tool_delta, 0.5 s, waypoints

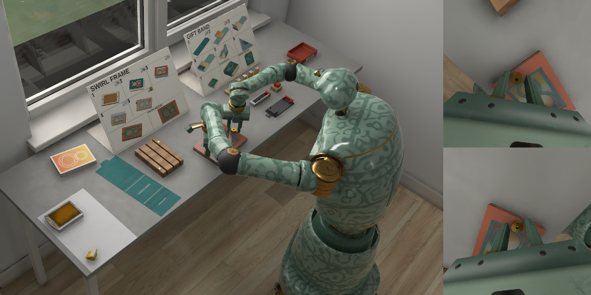R 190 1510 1594, 0 100 0, 100 0 1, 33. L 81 1508 1458, 0 100 1, -2 -1 100, 33. Base. Camera 1542, 7 71 70, 100 -9 0

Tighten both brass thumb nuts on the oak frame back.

R500500500500499382500 L499500500500500382500 B500500500
